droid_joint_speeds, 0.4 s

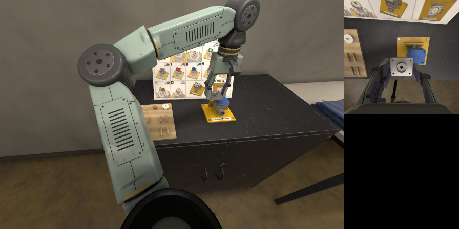R joints -32 118 73 96 60 102 104, 651 -182 130, -1 0 -100, 9 -100 0, 54. Torso joints 590. Camera 237 -1 422, 71 -1 -71, -2 -100 0

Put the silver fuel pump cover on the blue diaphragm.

[0.27, -0.04, 0.17, -0.16, 0.09, -0.07, -0.04, 0.58, 0.000]
